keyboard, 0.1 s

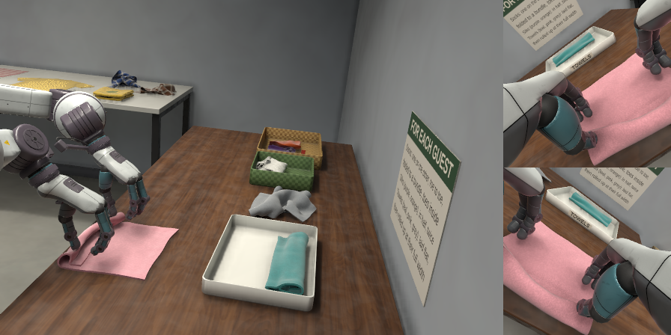R -326 550 953, 4 100 1, 100 -4 -9, 31, tips 21 32 153, 30 84 155, 6 84 155. L -292 550 1131, 3 100 -2, -97 4 23, 30, tips 21 -33 153, 30 -83 154, 6 -84 155. Base. Camera 1402, 3 33 94, 100 -9 0

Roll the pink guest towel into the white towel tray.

R> a8 r1 w1 k1 l2 x1 L> a8 w1 l2
